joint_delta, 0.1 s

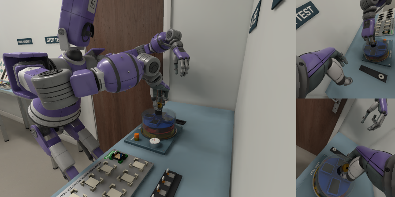R joints 122 20 -80 86 101 -64 -22, 524 76 937, 0 0 -100, 8 100 0, 16, tips 14 28 124, 24 58 125, 6 59 124, -10 43 56. L joints 150 69 -97 91 111 -73 -17, 539 316 1052, 0 0 -100, -77 64 0, 48, tips 15 -15 124, 24 -78 125, 6 -78 125, -10 -40 66. Torso joints 327. Base. Camera 803 -519 1193, -46 83 -31, 88 48 -2

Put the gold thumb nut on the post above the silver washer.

R479444542380590386245508t500495500i500507500m500506500r500500502 L500500500500500500500501t500500500i500500500m500500500r500500499 B500500500
